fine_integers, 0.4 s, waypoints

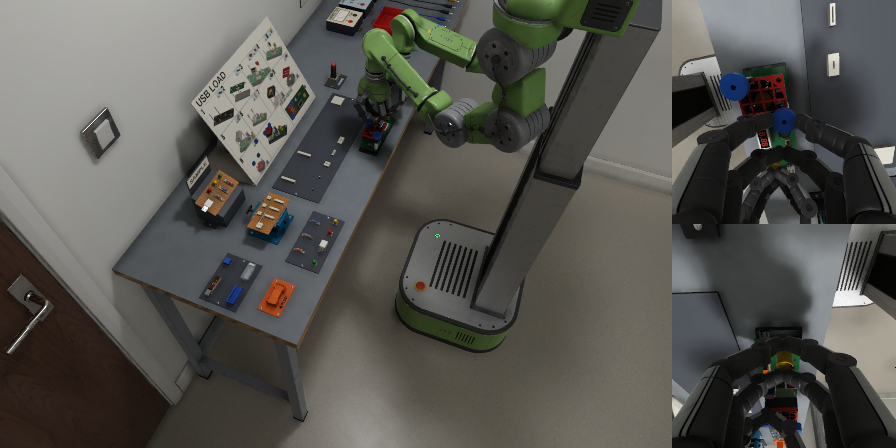R 389 -72 903, 2 35 -94, -100 3 -1, 0, tips 18 -7 146, 18 6 146, -18 5 144, -18 -7 144. L 416 14 931, 0 0 -100, 98 -21 0, 17, tips 18 16 146, 18 -17 146, -18 -5 142, -18 5 142. Base. Camera 87 1127 1997, 22 -54 -81, -93 -37 -1
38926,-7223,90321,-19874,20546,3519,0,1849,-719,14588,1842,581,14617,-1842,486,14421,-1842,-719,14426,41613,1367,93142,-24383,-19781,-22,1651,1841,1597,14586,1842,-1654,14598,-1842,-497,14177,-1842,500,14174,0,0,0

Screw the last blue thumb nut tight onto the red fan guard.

38666,-7340,89470,-19982,20684,3475,0,1849,-450,14482,1842,205,14440,-1842,377,14425,-1842,-550,14465,40501,2003,93142,-30216,-8601,-32,182,1849,-705,13585,1842,1531,12898,-1842,1401,13078,-1842,-1501,13074,-39,15,-1
